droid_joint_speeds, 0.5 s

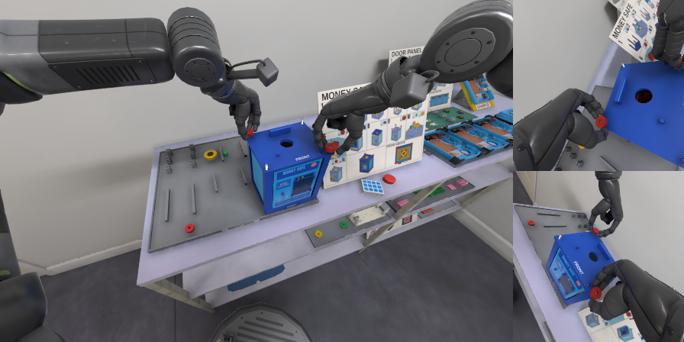R joints 122 42 -91 103 106 -64 5, 489 -79 223, 1 -3 -100, 53 85 -2, 26, tips 15 26 124, 24 67 125, 6 68 125, -10 40 66, -22 39 59. L joints 137 40 -109 108 88 -65 58, 522 121 218, 0 -2 -100, -98 21 0, 26, tips 15 -27 124, 23 -68 125, 6 -67 125, -10 -40 66, -22 -39 59. Torso joints 189. Base. Head 12 38. Camera 155 18 471, 67 16 -73, 20 -98 -3

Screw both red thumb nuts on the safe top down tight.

[-0.35, -0.51, 0.37, -0.96, 0.71, -1.09, -2.23, 0.73, 0.000, 0.000, 0.000, 0.000, 0.000, 0.000, 0.000, 0.000, 0.000, 0.000, 0.000, 0.000, 0.000, 0.000, 0.000, 0.13, -0.71, -0.25, -0.47, 0.37, -0.93, 1.84, 0.74, 0.000, 0.000, 0.000, 0.000, 0.000, 0.000, 0.000, 0.000, 0.000, 0.000, 0.000, 0.000, 0.000, 0.000, 0.000, -0.001, 0.000, 0.000, 0.000, 0.00, 0.00]
